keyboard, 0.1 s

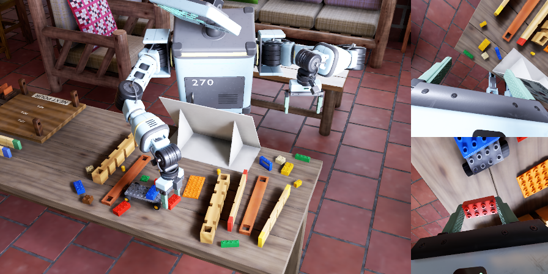R -154 1170 1232, -2 100 -1, 55 1 83, 63. L 351 931 1465, 0 100 0, -100 0 2, 110. Base. Camera 1244, -1 58 81, 100 2 0

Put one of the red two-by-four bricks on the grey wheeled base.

R> a1 f3 s1 e1 x10
